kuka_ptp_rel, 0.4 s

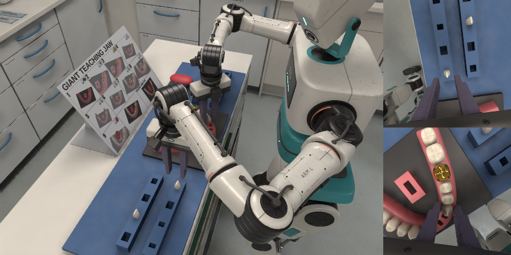R joints 96 12 -87 100 97 -93 -41, 384 11 72, 0 0 -100, -78 -63 0, 29. L joints 101 59 -84 105 100 -103 -50, 434 297 127, 0 0 -100, 99 -13 0, 32. Torso joints 353. Base. Camera 298 786 799, 13 -70 -70, -98 -19 0

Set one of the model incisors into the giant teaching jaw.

R: PTP_REL {A1 1.38, A2 0.06, A3 -0.28, A4 0.09, A5 1.31, A6 0.24, A7 0.06}
R: GRIP(31.8)
L: PTP_REL {A1 0.08, A2 0.04, A3 0.04, A4 0.06, A5 0.06, A6 -0.07, A7 0.04}
